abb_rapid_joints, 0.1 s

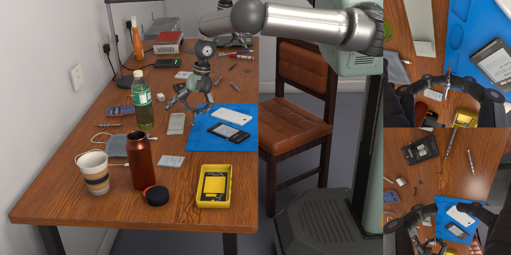R joints 136 56 -122 125 -78 15 -25, 470 -290 214, 17 0 -99, -99 0 -17, 29, tips 0 -24 129, 23 102 130, 0 22 131, -23 102 129. L joints 105 6 -113 86 -74 2 164, 586 30 83, 22 12 -97, -97 12 -21, 5, tips 0 13 130, 23 -98 133, 0 -9 130, -23 -98 133. Torso joints 630. Base. Camera 542 1340 770, 4 -87 -49, -100 0 -8
T_ROB_R: MoveAbsJ [135.6,56.2,-122.0,125.1,-77.9,14.7,-25.0], vmax, fine, tool0;
T_ROB_R: g_MoveTo 28.7;
T_ROB_R: Set_thumb [0.0,-24.0,129.0];
T_ROB_R: Set_index [23.0,102.3,129.6];
T_ROB_R: Set_middle [0.0,22.4,130.6];
T_ROB_R: Set_ring [-23.0,102.5,128.9];
T_ROB_L: MoveAbsJ [104.6,5.8,-112.9,86.3,-74.3,1.7,163.6], vmax, fine, tool0;
T_ROB_L: g_MoveTo 4.7;
T_ROB_L: Set_thumb [0.0,13.4,129.6];
T_ROB_L: Set_index [23.0,-97.9,132.6];
T_ROB_L: Set_middle [0.0,-9.0,130.5];
T_ROB_L: Set_ring [-23.0,-98.2,132.7];
Set_torso [629.7];
Set_base [0.0,0.0,0.0];

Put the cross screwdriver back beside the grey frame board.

T_ROB_R: MoveAbsJ [135.6,56.2,-122.0,125.0,-77.9,14.7,-25.1], vmax, fine, tool0;
T_ROB_R: g_MoveTo 28.6;
T_ROB_R: Set_thumb [0.0,-23.9,128.8];
T_ROB_R: Set_index [23.0,102.6,129.4];
T_ROB_R: Set_middle [0.0,22.3,130.6];
T_ROB_R: Set_ring [-23.0,102.2,129.6];
T_ROB_L: MoveAbsJ [102.5,3.8,-114.5,83.3,-73.9,0.7,162.7], vmax, fine, tool0;
T_ROB_L: g_MoveTo 0.0;
T_ROB_L: Set_thumb [0.0,1.7,122.0];
T_ROB_L: Set_index [23.0,-97.7,132.9];
T_ROB_L: Set_middle [0.0,8.0,119.3];
T_ROB_L: Set_ring [-23.0,-98.4,132.5];
Set_base [0.0,-0.1,0.0];
